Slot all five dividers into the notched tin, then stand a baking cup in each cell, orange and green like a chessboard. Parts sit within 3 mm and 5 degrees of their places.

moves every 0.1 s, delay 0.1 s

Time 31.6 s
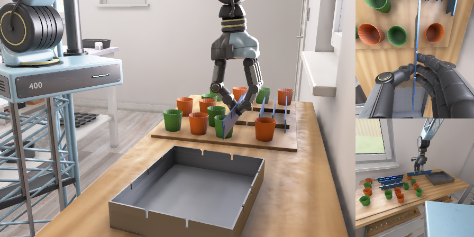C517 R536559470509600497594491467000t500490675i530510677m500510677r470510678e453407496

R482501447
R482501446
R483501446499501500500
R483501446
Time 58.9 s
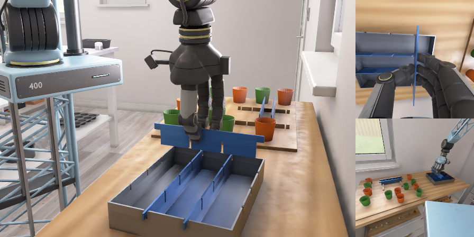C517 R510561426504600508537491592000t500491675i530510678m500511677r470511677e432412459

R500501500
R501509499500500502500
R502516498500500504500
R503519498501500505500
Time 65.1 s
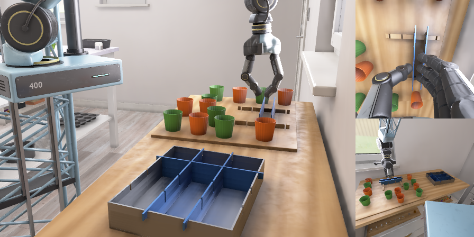C517 R567565541509600497596491472008t500483675i530515678m500515678r470515678e474419532

hold
hold
hold
R499510499
R499519500
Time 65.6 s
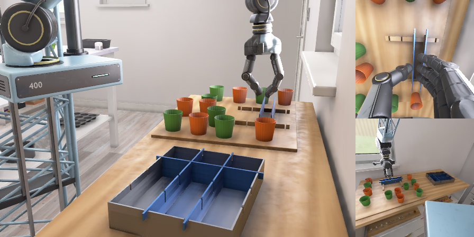C517 R568565542509600497596491472008t500483675i530515678m500515678r470515678e474420533

R499524500
R500521500
R499518500
R499516500
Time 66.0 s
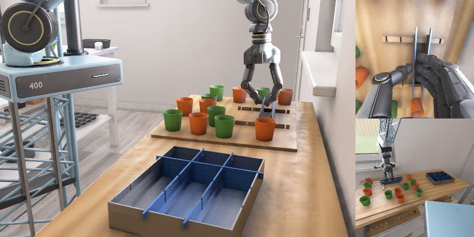C517 R568573542508600497596491472008t500483675i530515678m500515678r470515678e478424534

R500510500
R500503500
hold
Rt500501500i500499500m500499500r500499500
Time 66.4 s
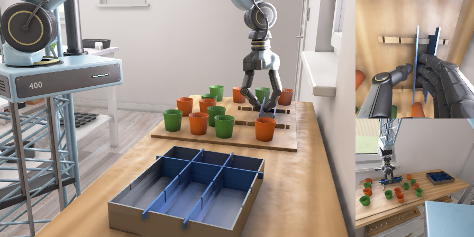C517 R567577542509600497596491472008t500483675i530514678m500515678r470515678e480426534

Rt500504500i500495500m500495500r500496500
hold
Rt500504500i500495500m500495500r500496500
Rt500504500i500495500m500495500r500496500
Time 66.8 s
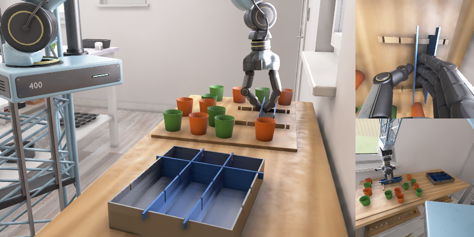C517 R567577542509600497596491472002t500486675i530511678m500511678r470512678e480426534

Rt500499500i500499500m500499500r500496500
Rt500501500r500501500
Rt500511495i500494497m500494497r500496498
Rt500522489i500488495m500488495r500491496
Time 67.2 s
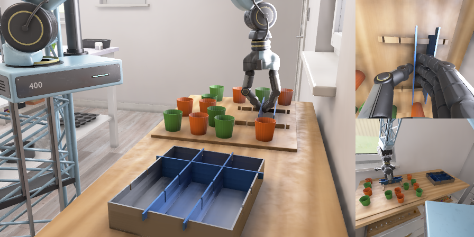C517 R567577542509600497596491472001t500485676i530510678m500510679r470510678e480426534

Rt500529483i500484492m500484492r500486493
Rt500527485
Ri500484493m500484493r500486494
hold
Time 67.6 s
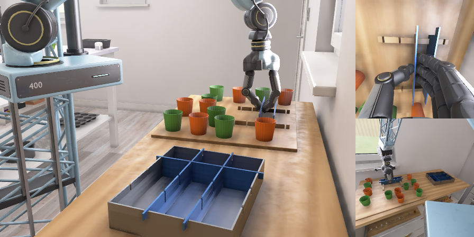C517 R568577542509600497596491472000t500489675i530508678m500509678r470509677e481426534

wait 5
R499490500
R499479500
R499465500
R498458497
R492460483500496500500
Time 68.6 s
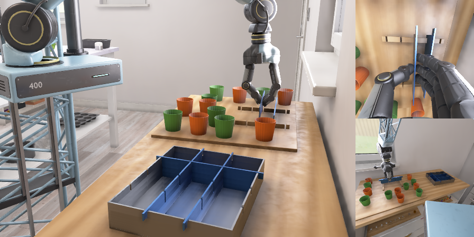C517 R567572542509600497596491472000t500489675i530508678m500509678r470509677e477422534

R483469466500492500500
R476483453501488500500
R474494448501485500500
R473501448500483501500
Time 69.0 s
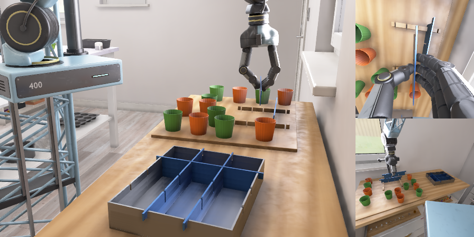C517 R562557530510600498598490482000t500489675i530508678m500508678r470509677e467413525

R474501447500482501500
R473501447500482500500
R474501447500483500500
R473502448500483501500
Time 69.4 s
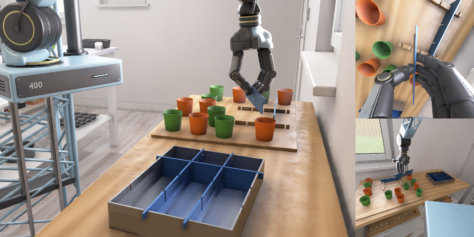C517 R552558509510600501599490507000t500489675i530508678m500508678r470509677e460409510

R473502448500483501500
R473501446500482500500
R473501447500482500500
R474501447499483500500
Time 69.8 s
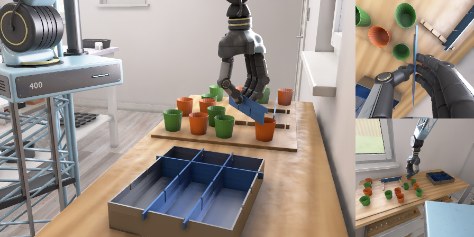C517 R542558490509600503596491527000t500489675i530508678m500508678r470509677e454407497

R474502448499483501500e485500474
R473502447500482501500e485501473
R473502447500482500500
R473502447500483500500
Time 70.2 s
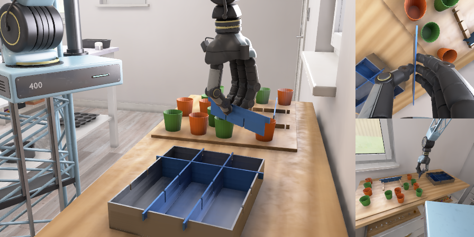C517 R531559466508600505584491553000t500489675i530508678m500508678r470509677e448407485

R473501448500483500500
R474501448500482500500
R473502447499482500500
R473502447499483500500
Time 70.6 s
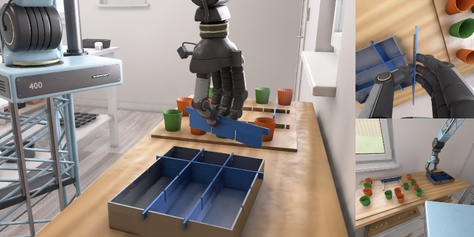C517 R520560445506600508569490572000t500489675i530508678m500508678r470509677e441408472

R474501448499483500500
R474501449500483500500
R475501450500483500500
R479502459500488501500
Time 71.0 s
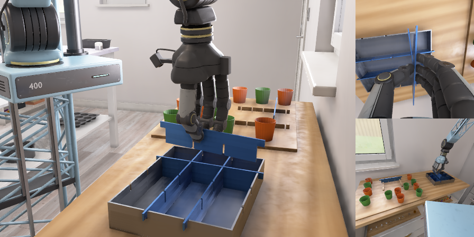C517 R510560423505600508549490587000t500489675i530508678m500508678r470509677e434412460

R485501470499493501500
R492500485499497500500
hold
hold
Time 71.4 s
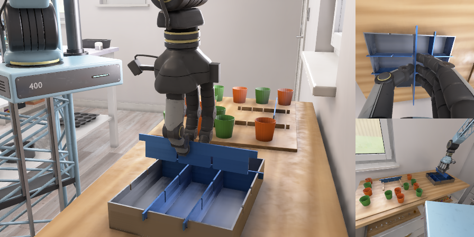C517 R503561410503600509538490592000t500489675i530508678m500508678r470509677e430414453

hold
hold
hold
R502507499502500501500
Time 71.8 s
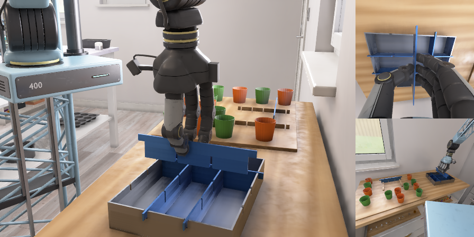C517 R503561410503600509538491592000t500489675i530508678m500508678r470509677e430414453

R503514499503500502500
R504518498503500503500
R502516499502500504500
R502512500501500504500
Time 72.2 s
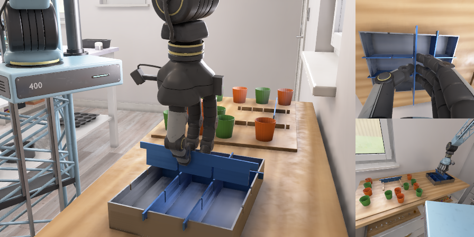C517 R504566410500599512538489592000t500489675i530508678m500508678r470509677e433418450

R502509500501500503500
R502506500t500526486r500485493
R501504499500500499500
R500504499499500496500
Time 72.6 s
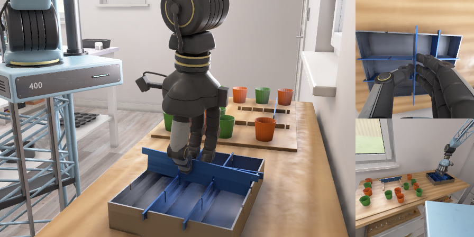C517 R505570410497599513538489592000t500489675i530508678m500508678r470509677e437421447

R499504500498500495500
R498504501498500495500
R498505502498500496500
R498508501
